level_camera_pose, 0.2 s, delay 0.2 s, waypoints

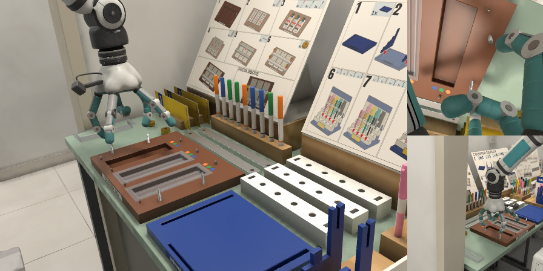R -204 320 837, 4 100 -7, 8 7 99, 112, tips 0 -119 127, 49 -16 147, -13 -17 94, -31 43 147, -111 -36 129. Base. Camera 392, -3 39 92, 100 9 0
R449580459504600493508507599112t500500500i500500500m500500500r500500500l500500500 B500500500

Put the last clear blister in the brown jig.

R431581489503600494508506599111t500499500i500501501m500500501
